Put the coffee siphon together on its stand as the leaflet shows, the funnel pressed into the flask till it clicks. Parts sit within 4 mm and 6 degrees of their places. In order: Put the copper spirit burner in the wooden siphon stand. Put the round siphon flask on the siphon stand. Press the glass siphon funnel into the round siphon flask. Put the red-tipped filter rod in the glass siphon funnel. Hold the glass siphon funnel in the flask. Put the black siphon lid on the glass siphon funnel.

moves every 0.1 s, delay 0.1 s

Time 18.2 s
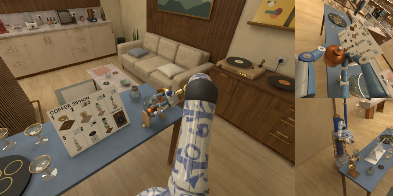C539 R507631390411542485483500599035t500446650i508507647m492508647e541565335

B547471483
B548470482
B548469482
B547470483
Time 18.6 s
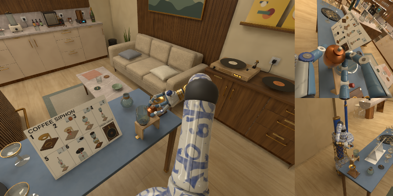C539 R507631390411542485483500599035t500446650i508507647m492508647e540565332

B547470483
B545471483
B545471483
B543473484
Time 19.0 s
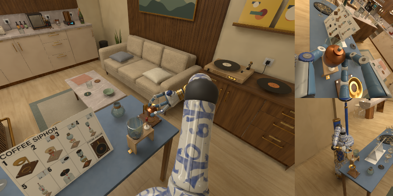C539 R507631390411542485483500599035t500446650i508507647m492508647e541565334

B541475485
B538477486
B535478487
B533479488
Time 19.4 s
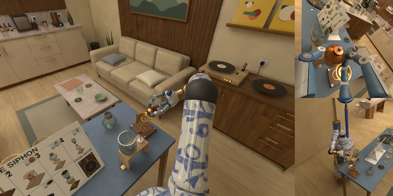C539 R507631390411542485483500599035t500446650i508507647m492508647e540565332

B530481489
B526484490
B523486492
B519488493
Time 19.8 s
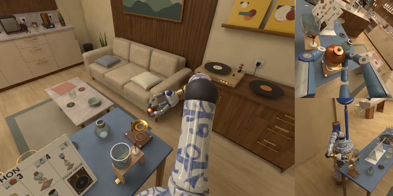C539 R507631389411542485483500599035t500446650i508507647m492508647e540565331

B515491494
B511493496
B507496498
hold
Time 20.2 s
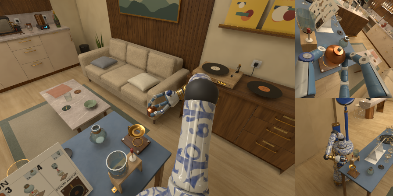C539 R507631390411542485483500599035t500446650i508507647m492508647e540565332

hold
hold
hold
hold
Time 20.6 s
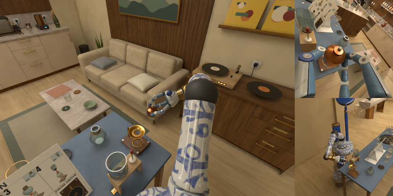C539 R507631390411542485483500599035t500446650i508507647m492508647e540565332

hold
R501511501
R502524502
R504536503
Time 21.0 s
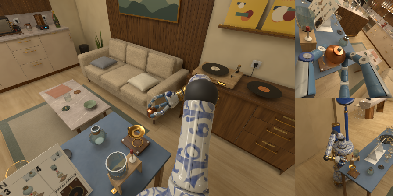C539 R508635390411542485483500599035t500446650i508507647m492508647e540566333

R505543503
R505548503
R505551504
R504550504
